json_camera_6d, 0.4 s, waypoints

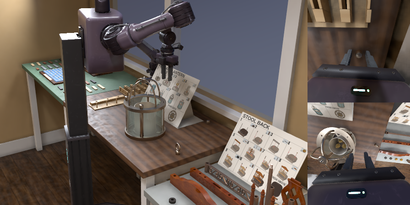R 67 -126 1988, 0 92 38, 70 27 -66, 32. L 8 -56 2688, 0 93 38, 90 -16 41, 42. Base. Camera 990, 0 -92 -38
{"right": {"position": [0.067, -0.126, 1.988], "rotation": [0.711, -0.267, 0.651, 0.704, 0.272, -0.657], "gripper": 0.032}, "left": {"position": [0.008, -0.056, 2.688], "rotation": [-0.442, -0.342, 0.829, 0.897, -0.163, 0.411], "gripper": 0.042}, "base": [0.000, 0.000, 0.000]}

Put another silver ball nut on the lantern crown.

{"right": {"position": [0.067, -0.126, 1.988], "rotation": [0.711, -0.268, 0.651, 0.704, 0.271, -0.657], "gripper": 0.032}, "left": {"position": [0.008, -0.056, 2.688], "rotation": [-0.441, -0.342, 0.830, 0.897, -0.163, 0.410], "gripper": 0.000}, "base": [0.000, 0.000, 0.000]}
